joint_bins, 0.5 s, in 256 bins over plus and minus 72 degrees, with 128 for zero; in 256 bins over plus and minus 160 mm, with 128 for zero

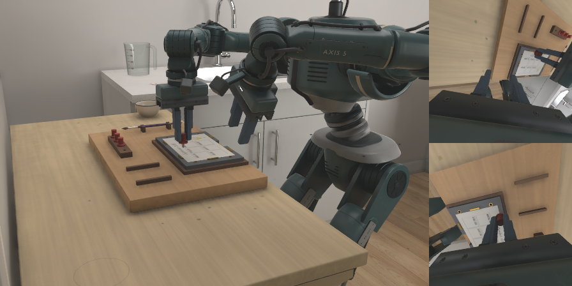R joints 97 -10 -91 45 -83 93 -31, 534 82 111, 0 0 -100, 100 -6 0, 14. L joints 111 58 -105 86 126 -83 23, 491 266 168, -2 -47 -88, -5 -88 47, 40. Torso joints 339. Base. Camera 937 1016 427, -44 -84 -31, -89 46 0

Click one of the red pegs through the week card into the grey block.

128 125 129 130 128 127 133 0 128 128 128 128 128 128 128 93 128 128 128 128
